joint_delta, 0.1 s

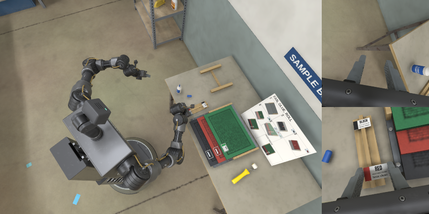R joints 35 7 -40 88 -26 -91 -101, 631 -112 824, 54 -17 -82, -29 -96 0, 49. L joints 47 53 -49 111 -68 -41 -22, 569 330 875, 56 -10 -82, 45 -79 41, 40. Torso joints 739. Base. Camera 156 -376 2161, 23 30 -92, 75 -66 -3

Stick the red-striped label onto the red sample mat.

R439530619582469482425495 L500500500500499500501500 B500500500
